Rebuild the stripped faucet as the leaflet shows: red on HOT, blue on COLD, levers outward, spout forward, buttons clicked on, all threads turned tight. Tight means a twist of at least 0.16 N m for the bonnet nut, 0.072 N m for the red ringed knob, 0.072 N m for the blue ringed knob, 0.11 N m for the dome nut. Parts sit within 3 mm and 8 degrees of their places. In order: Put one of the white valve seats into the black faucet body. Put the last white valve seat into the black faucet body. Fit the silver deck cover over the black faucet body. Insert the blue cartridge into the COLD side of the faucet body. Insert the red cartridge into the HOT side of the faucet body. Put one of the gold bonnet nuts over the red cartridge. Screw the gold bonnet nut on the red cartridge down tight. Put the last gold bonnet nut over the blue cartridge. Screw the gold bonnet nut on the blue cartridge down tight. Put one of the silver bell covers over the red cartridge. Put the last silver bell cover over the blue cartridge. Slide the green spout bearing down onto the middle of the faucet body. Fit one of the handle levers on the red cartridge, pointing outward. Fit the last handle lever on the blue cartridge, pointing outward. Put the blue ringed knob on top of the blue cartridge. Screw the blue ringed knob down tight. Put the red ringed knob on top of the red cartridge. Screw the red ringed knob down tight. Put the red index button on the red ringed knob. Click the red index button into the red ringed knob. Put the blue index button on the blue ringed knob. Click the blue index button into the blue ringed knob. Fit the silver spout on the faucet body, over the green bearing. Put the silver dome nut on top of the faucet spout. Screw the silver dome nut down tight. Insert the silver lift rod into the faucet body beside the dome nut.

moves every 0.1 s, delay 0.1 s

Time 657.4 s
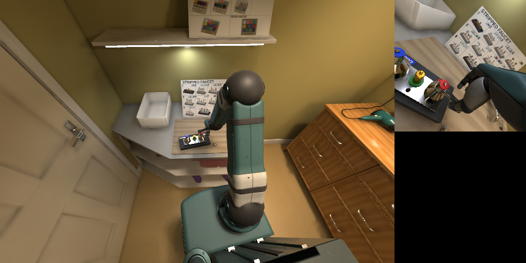C552 R519682391500600499489501599024t514518625i515570626m506543574e530551321 E488552

R499500504501500500500t503510499
Rt504512499
Rt504513499
R500499502t504513498
R501494498t504513498
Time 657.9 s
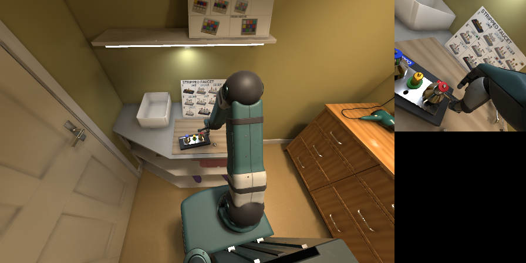C552 R518682392500600500488500599023t513519625i515570626m506543574e530552322 E488552

R502488494t504513498
R502484495
R502484496t502508498
R501490498t499497500
Rt498493501
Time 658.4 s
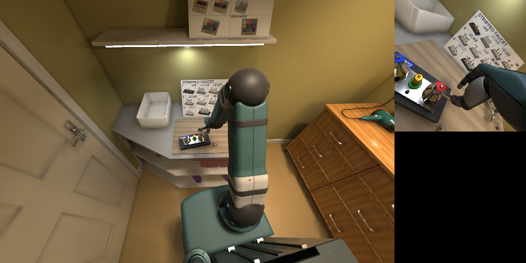C552 R519676390500600500489500599010t517532623i515570626m506543574e531548317 E488552

Rt498492502
Rt499495501
hold
hold
R498499499500497498500
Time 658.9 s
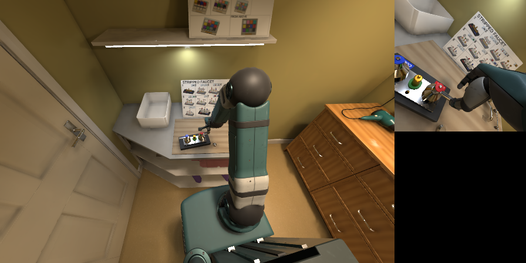C552 R519675389500600500489500599018t515524624i515570626m506543574e531547316 E488552

R496499498501494497500
R494499497502491495500
R493499497503489494500
R492498497503488493500
R491498496503487493500
